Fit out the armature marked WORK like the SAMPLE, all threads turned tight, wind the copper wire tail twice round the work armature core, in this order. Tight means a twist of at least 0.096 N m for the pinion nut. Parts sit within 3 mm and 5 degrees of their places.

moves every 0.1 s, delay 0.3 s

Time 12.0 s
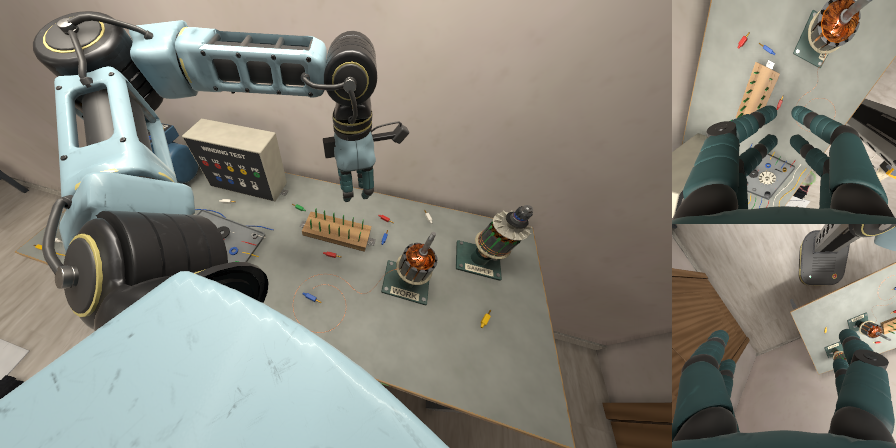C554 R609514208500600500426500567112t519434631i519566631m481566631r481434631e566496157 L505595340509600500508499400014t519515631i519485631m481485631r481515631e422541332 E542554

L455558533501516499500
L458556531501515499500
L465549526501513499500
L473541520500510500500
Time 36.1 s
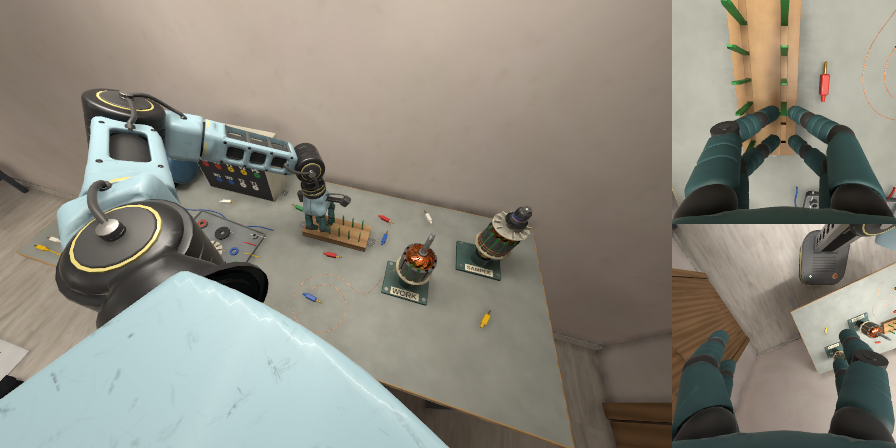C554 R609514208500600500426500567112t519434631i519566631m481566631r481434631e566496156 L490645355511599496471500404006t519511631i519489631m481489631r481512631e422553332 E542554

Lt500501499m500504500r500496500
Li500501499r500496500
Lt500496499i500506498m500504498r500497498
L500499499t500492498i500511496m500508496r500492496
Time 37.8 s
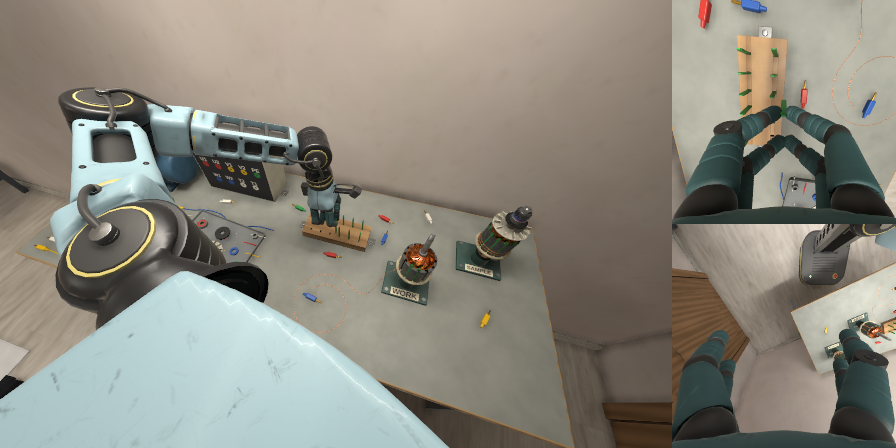C554 R609514208500600500426500567112t519434631i519566631m481566631r481434631e566496157 L497627346511599498481500402002t519508631i519490631m481495630r481507630e420551331 E542554

L540470462500487501500
L543470465499486501500
L544471467499486501500
L544472470499487500500
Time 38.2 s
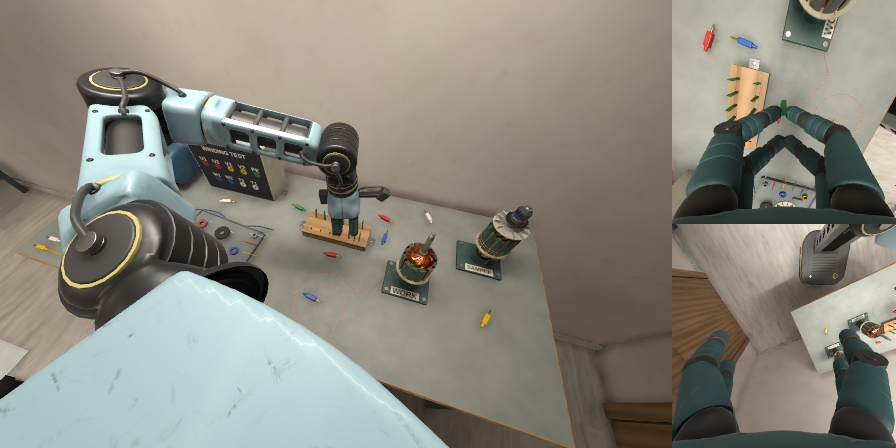C554 R609513208500600500426500567112t519434631i519566631m481566631r481434631e566496157 L508617333510600500495501400002t519508631i519490631m481495630r481507630e428547336 E542554

L540479474500488500500
L534488478500490500500e546487502
L525498483499493500500e533492501
L516505489499496499500
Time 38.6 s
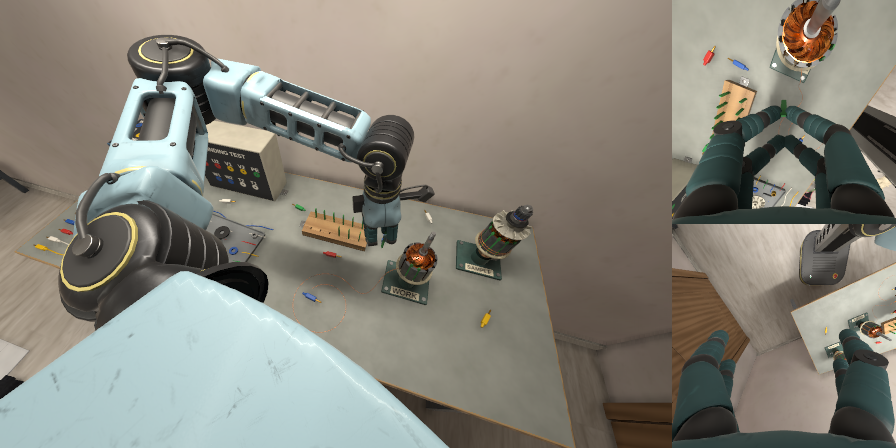C554 R609513208500600500426500567112t519434631i519566631m481566631r481434631e566496157 L525606320508600502513501401002t519508631i519490631m481495630r481507630e451538342 E542554

L507509495
L502510498500499499500
hold
L499503500
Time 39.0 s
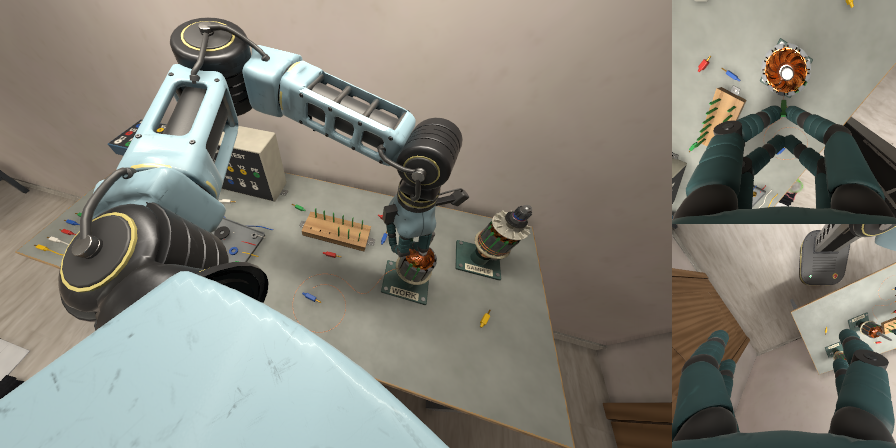C554 R609514208500600500426500567112t519434631i519566631m481566631r481434631e565496157 L534606315507600502521500402002t519508631i519490631m481495630r481507630e461537342 E542554

hold
hold
hold
hold
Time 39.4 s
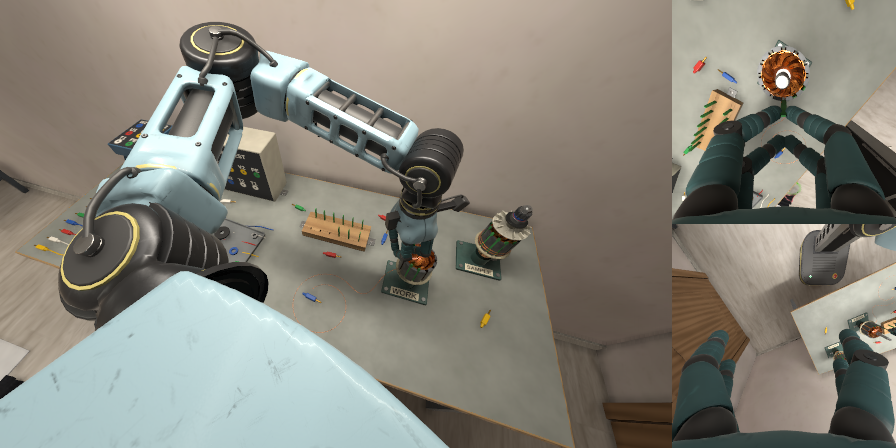C554 R609514208500600500426500567112t519434631i519566631m481566631r481434631e566496157 L535608314508600502522500402002t519508631i519490631m481495630r481507630e461538342 E542554

hold
L498500500
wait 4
L499501500
L499504500
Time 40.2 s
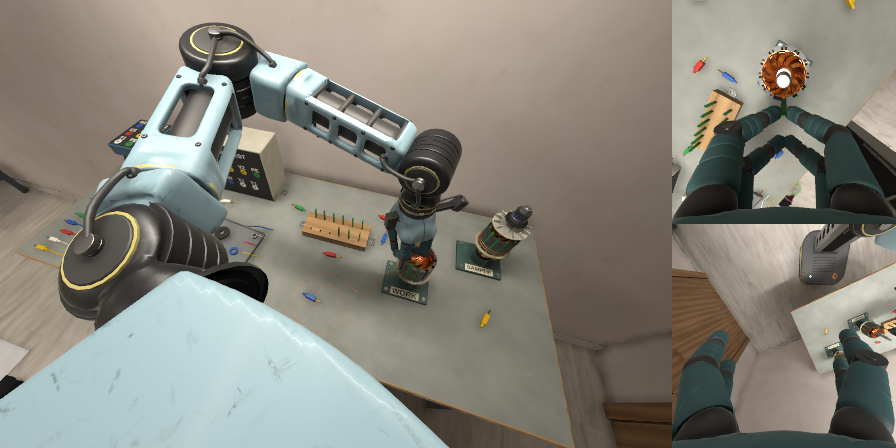C554 R609514208500600500426500567112t519434631i519566631m481566631r481434631e566496157 L534608315508600502522500402002t519508631i519490631m481495630r481507630e461538342 E542554

L499505500
L499506500
L499506500
L499506500
L499506499
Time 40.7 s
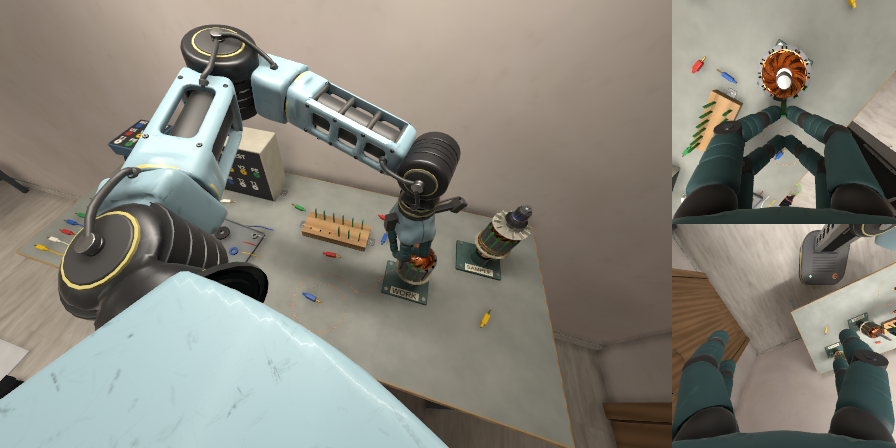C554 R609514208500600500426500567112t519434631i519566631m481566631r481434631e566496157 L535610315508600502522500402002t519508631i519490631m481495630r481507630e461539342 E542554

L498506499
L498506499
L498506499
L499506499
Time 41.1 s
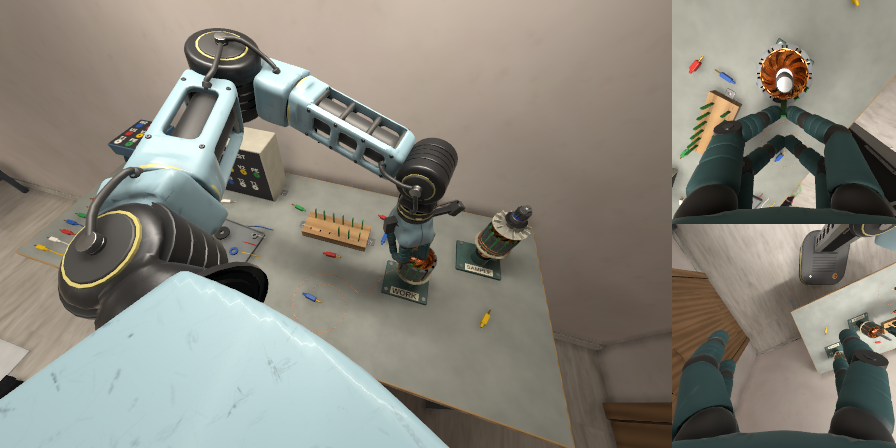C554 R609514208500600500426500567112t519434631i519566631m481566631r481434631e566496157 L535612315508600502522500402002t519508631i519490631m481495630r481507630e462540343 E542554

L499505500
L499505500
L499506500
L499506500
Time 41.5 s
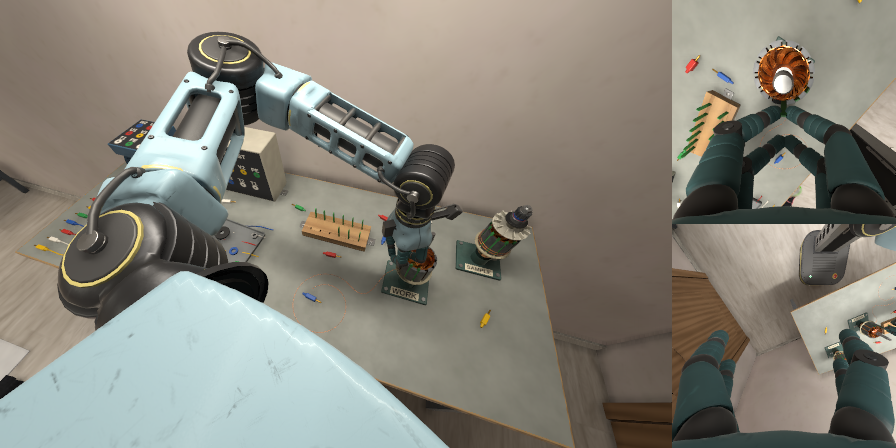C554 R609514208500600500426500567112t519434631i519566631m481566631r481434631e566496157 L534614315508600502522500402002t519508631i519490631m481495630r481507630e462541343 E542554

L499506499
L498506499
L498506499
L499506500
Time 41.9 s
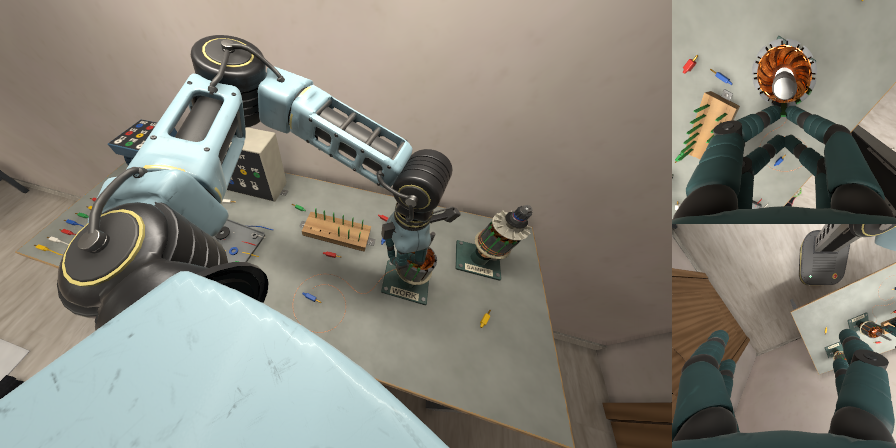C554 R609514208500600500426500567112t519434631i519566631m481566631r481434631e566496157 L534616315508600502522500402002t519508631i519490631m481495630r481507630e462542343 E542554

L499505500
hold
hold
hold
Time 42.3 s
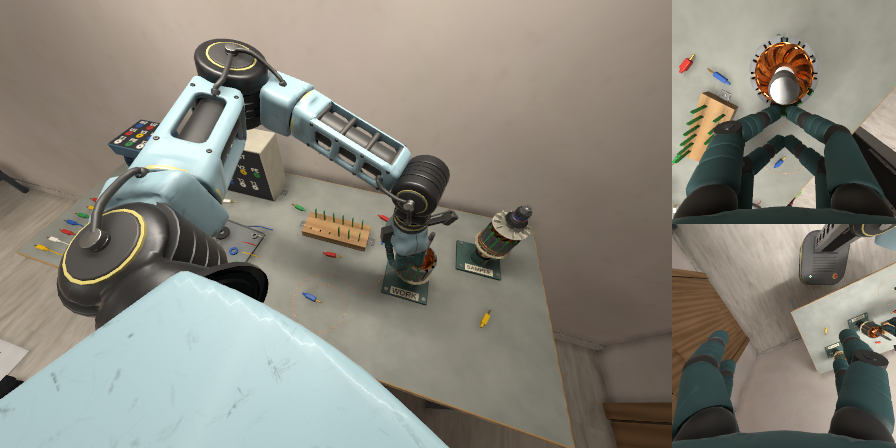C554 R609514208500600500426500567112t519434631i519566631m481566631r481434631e566496157 L534619315508600502522500402002t519508631i519490631m481495630r481507630e463543343 E542554

Lt500494498i500509496m500507497r500493497
Lt500498499i500503499m500502499r500498499
Lt500501500i500499500m500499500r500501500
Lt500503500i500497500m500497500r500503500
Lt500505500i500495500m500495500r500505500
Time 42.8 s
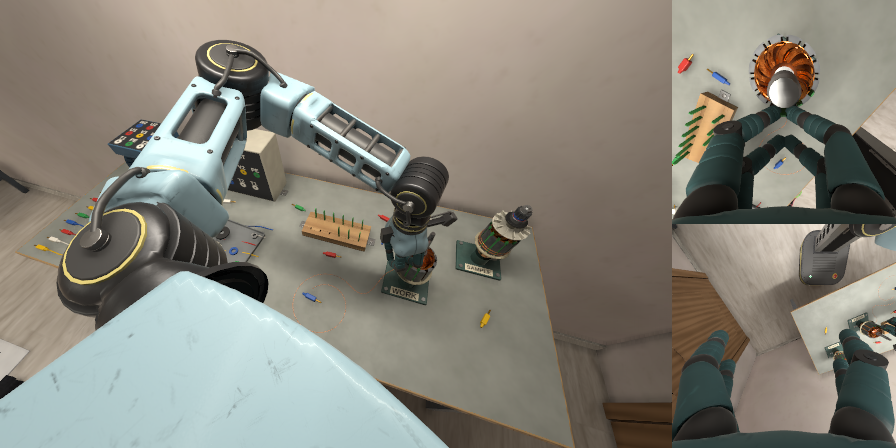C554 R609514208500600500426500567112t519434631i519566631m481566631r481434631e566496157 L534619315508600502522500402003t519509631i519490631m481495631r481507631e463543343 E542554

Lt500506500i500495500m500493500r500506500
Lt500504500i500497500m500493500
Lt500501500i500499500
Lt500501500r500502500
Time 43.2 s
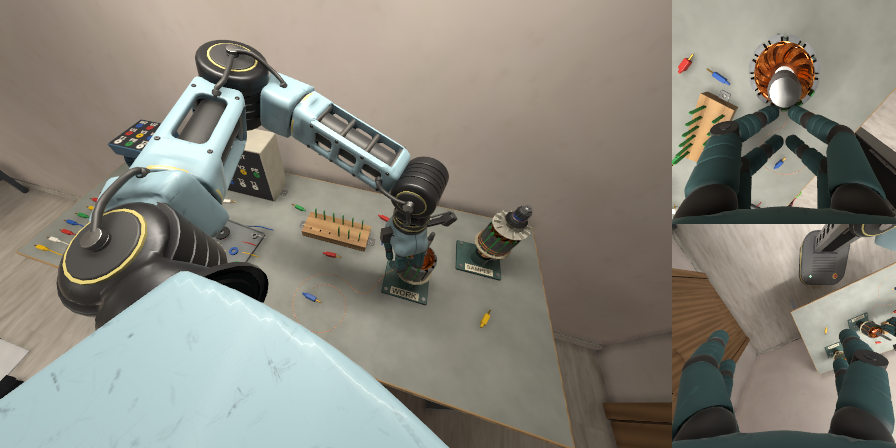C554 R609514208500600500426500567112t519434631i519566631m481566631r481434631e566496157 L534619315508600502522500402012t519514631i519485631m481490631r481511631e463543343 E542554

hold
L499498499
L499495499
L498491500
L495489504500502500500
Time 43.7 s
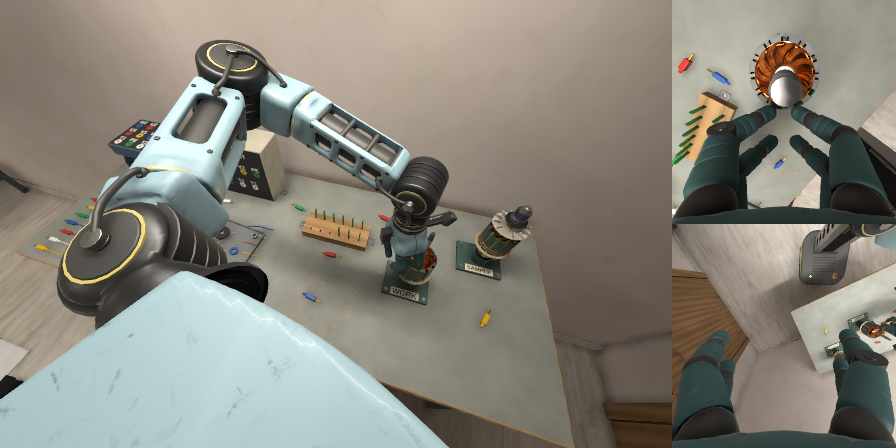C554 R609514208500600500426500567112t519434631i519566631m481566631r481434631e566496157 L534619315508600502522500402014t519515631i519484632m481485631r481515631e463543343 E542554

L491489509500503500500
L483494517500506500500
L475501525500509499500
L467510532500513499500
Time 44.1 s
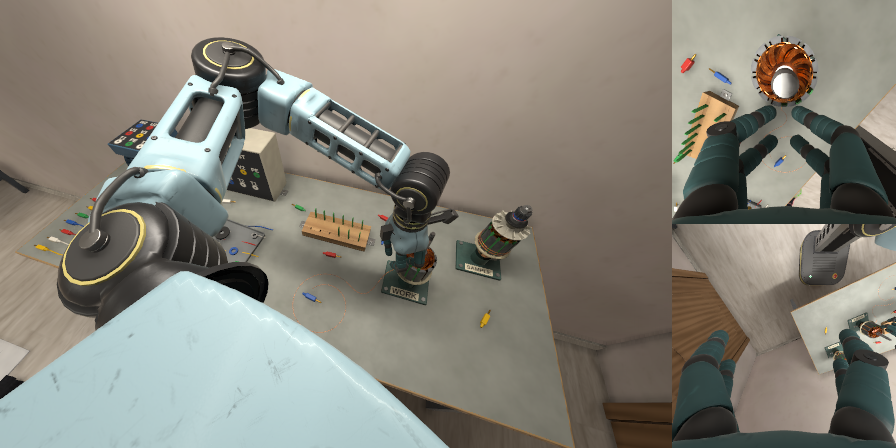C554 R609514208500600500426500567112t519434631i519566631m481566631r481434631e566496157 L533616315508600502521500402015t519515631i519484632m481485631r481515631e460542343 E542554

L462518537500515499500e453509493
L459523541500516499500e453510490
L459524542500516499500e455511488
L459524541500516499500e461513487
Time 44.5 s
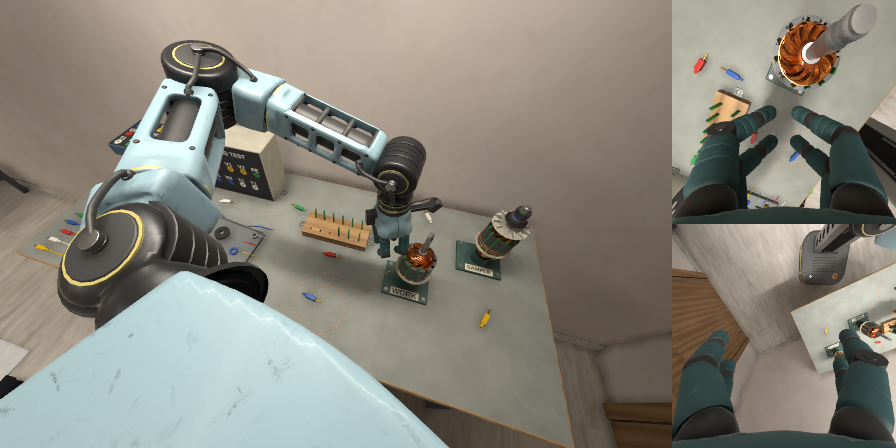C554 R609514208500600500426500567112t519434631i519566631m481566631r481434631e566496157 L525617325509600501509500400015t519515631i519484632m481485631r481515631e445544342 E542554

L459525540501516499500e465512486
L462526538501515499500e472510487
L465526535501514499500e480508490
L472524528500511500500
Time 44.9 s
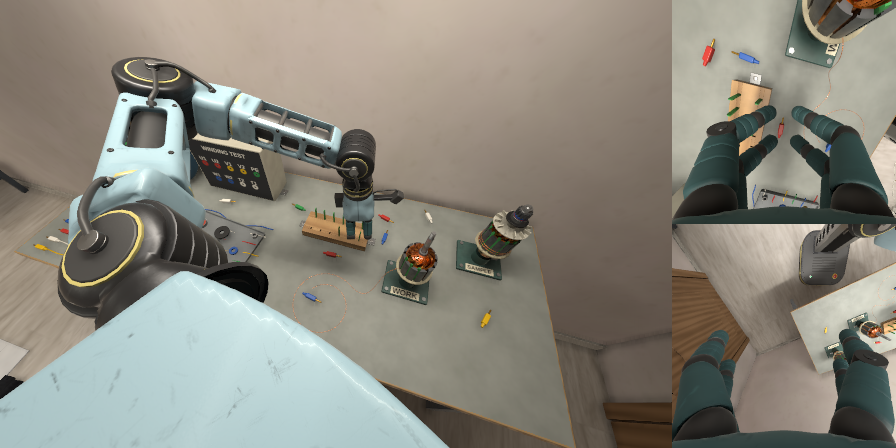C554 R609514208500600500426500567112t519434631i519566631m481566631r481434631e566496157 L511626339511599498489499401015t519515631i519484632m481485631r481515631e430548337 E542554

L480521520501508500500
L488517511501505500500
L494512505
L498506501
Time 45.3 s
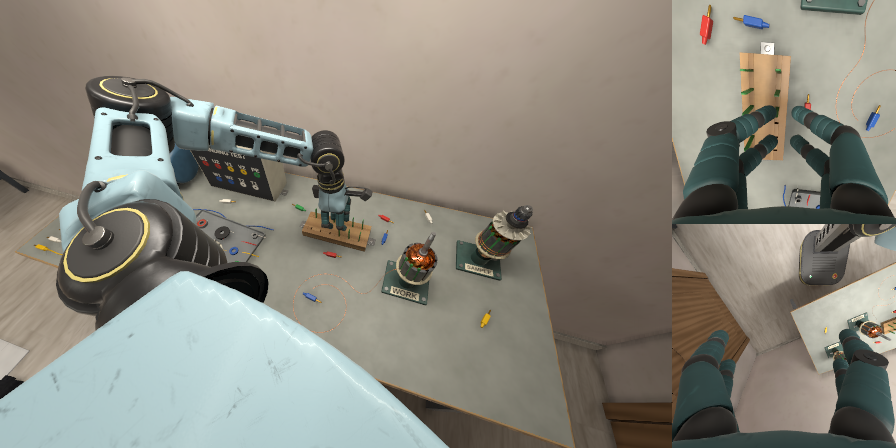C554 R609514208500600500426500567112t519434631i519566631m481566631r481434631e566496157 L499635351512599496473499404015t519515631i519484632m481485631r481515631e425551334 E542554

L500502499500500500500
hold
hold
hold
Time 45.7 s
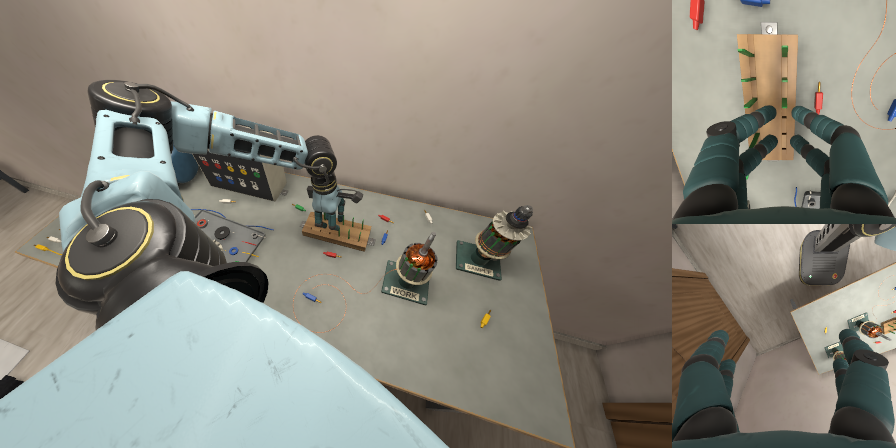C554 R609514208500600500426500567112t519434631i519566631m481566631r481434631e566496157 L497639354512599497470500405015t519515631i519484632m481485631r481515631e425551334 E542554

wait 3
L500499499
hold
hold
L500506498
L500512498
L500514499
L499512499t500496500i500506499m500504500r500496500
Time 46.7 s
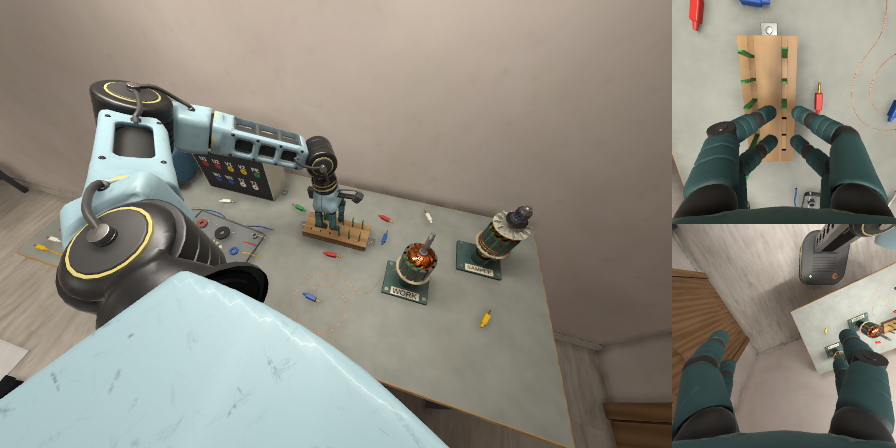C554 R609514208500600500426500567112t519434631i519566631m481566631r481434631e566496157 L497640353512599496470500404015t519515631i519484632m481485631r481515631e425551334 E542554

L499508499
L499505499t500495500m500504500r500496500
Lt500495500i500505500m500504500r500496500
Lt500495500m500504500r500496500
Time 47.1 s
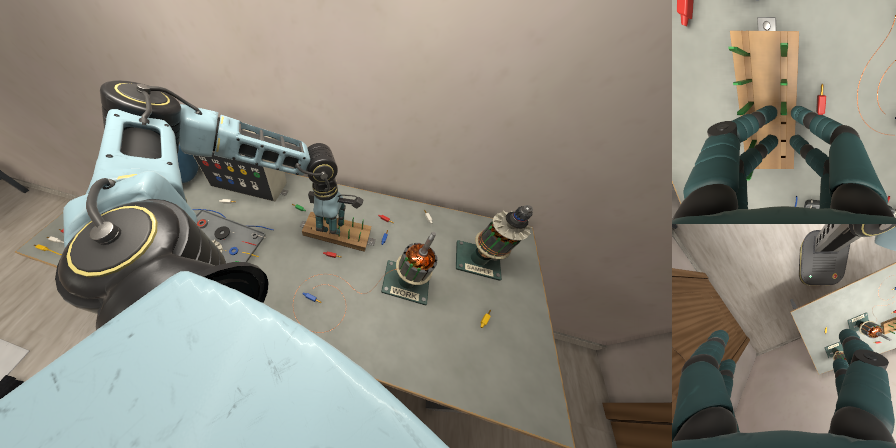C554 R609514208500600500426500567112t519434631i519566631m481566631r481434631e566496157 L497644353512599496470500404009t519513631i519488631m481487631r481513631e427552335 E542554

Lt500501500i500499500m500504500r500496500
Lm500504500r500496500
Lm500504500r500496500
Lt500495498i500507497m500503498r500497498
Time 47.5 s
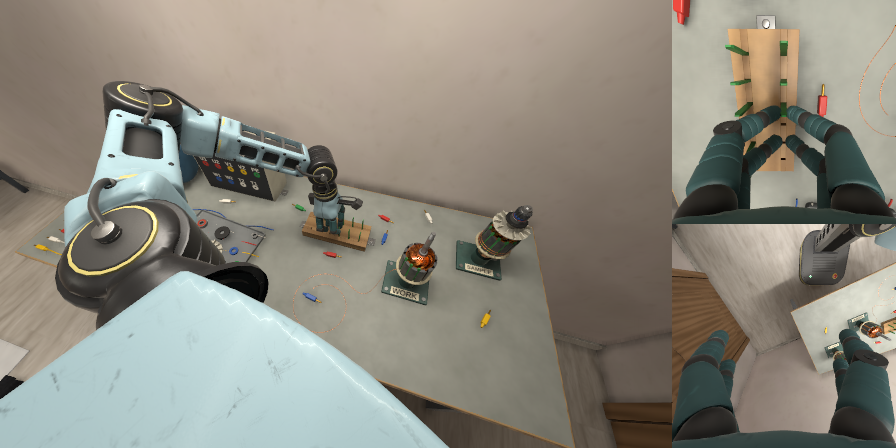C554 R609514208500600500426500567112t519434631i519566631m481566631r481434631e566496157 L497645353512599496470500404004t519510632i519489632m481492631r481508631e427552335 E542554

Lt500491497i500512496m500508496r500492496
Lt500490497i500513495m500509495r500490495
L500497499t500492497
L500493499
L500485498
